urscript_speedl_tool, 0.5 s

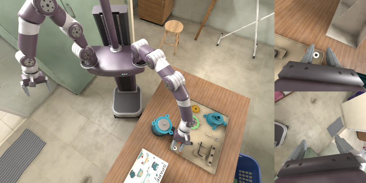R -616 652 339, -28 90 -32, -73 -42 -54, 94. L 235 917 30, -22 72 -66, -95 -2 31, 42. Base. Camera 1004, -3 89 45, 100 3 0

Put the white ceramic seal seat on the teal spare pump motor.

speedl(in_tool([0.010, -0.002, -0.001, 0.00, -0.01, 0.00]), a=5) # right
rq_move(0) # right
speedl(in_tool([0.044, -0.004, -0.027, -0.01, -0.05, -0.07]), a=5) # left
rq_move(142) # left
set_base([0.000, 0.001, 0.004])
